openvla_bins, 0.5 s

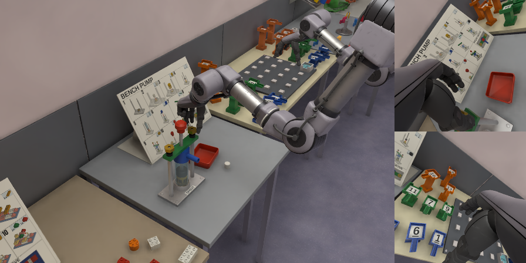R 392 -315 1649, -1 81 58, -68 -43 60, 96, tips 15 -12 123, 26 105 124, 5 106 125, -16 106 122, -40 102 103. L -13 -25 1319, -6 86 51, 41 48 -77, 55, tips 15 -9 124, 23 -79 126, 5 -79 125, -11 -40 66, -27 -37 60. Base. Camera 966, 1 -82 -58

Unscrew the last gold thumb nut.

128 128 128 128 128 128 255 128 128 128 128 128 128 128 128 128 128 128 128 128 128 128 101 124 132 128 128 128 127 127 124 128 128 128 128 128 128 128 128 128 128 128 128 128 128 128 128
